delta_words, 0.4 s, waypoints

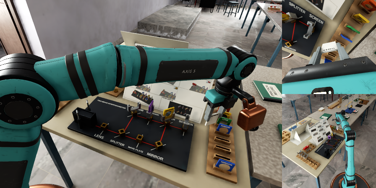R 293 443 454, 0 100 0, 94 0 35, 49. Base. Camera 580, 2 61 79, 100 -3 0

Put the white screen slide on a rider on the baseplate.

R left 55 up 17 away 23 ccw 35 close 10 B500500500
